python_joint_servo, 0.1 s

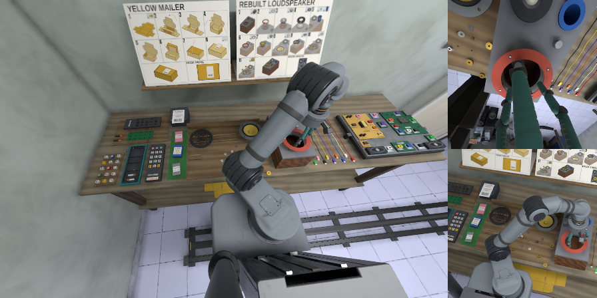R joints -32 88 36 88 -18 66 -137, 421 -258 987, 0 0 -100, 89 -46 0, 84. Torso joints 794. Base. Camera 8 162 1614, 52 -5 -85, -10 -100 0
arm.servo_j([-0.560, 1.540, 0.631, 1.529, -0.317, 1.155, -2.388])
arm.gripper.move(0.084)
torso.move(0.794)
base.move(0.000, 0.000, 0.000)

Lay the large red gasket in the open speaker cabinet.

arm.servo_j([-0.565, 1.545, 0.641, 1.534, -0.311, 1.137, -2.383])
